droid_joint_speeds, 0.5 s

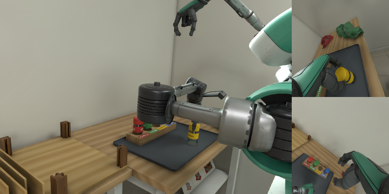R joints 149 34 -94 71 -80 97 -143, 512 -168 489, -1 -1 -100, 100 1 -1, 45, tips 16 17 124, 24 77 125, 7 77 125, -10 40 66, -21 39 60. L joints 99 14 -91 101 74 -56 28, 418 -163 93, 1 0 -100, -43 90 0, 37, tips 12 -19 124, 23 -70 125, 7 -71 124, -10 -41 57, -22 -42 51. Torso joints 228. Base. Camera 6 745 449, 59 -77 -24, -79 -62 5

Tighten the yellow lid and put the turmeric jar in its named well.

[0.00, 0.00, 0.00, 0.00, 0.00, 0.00, 0.00, 0.53, 0.000, 0.000, 0.000, 0.000, 0.000, 0.000, 0.000, 0.000, 0.000, 0.000, 0.000, 0.000, 0.000, 0.000, 0.000, -0.29, -0.36, 0.37, -0.91, 1.14, -0.72, -2.76, 0.77, 0.000, 0.000, 0.000, 0.000, 0.000, 0.000, 0.000, 0.000, 0.000, -0.002, -0.002, -0.003, 0.000, 0.000, 0.000, 0.000, 0.000, 0.000, 0.000]
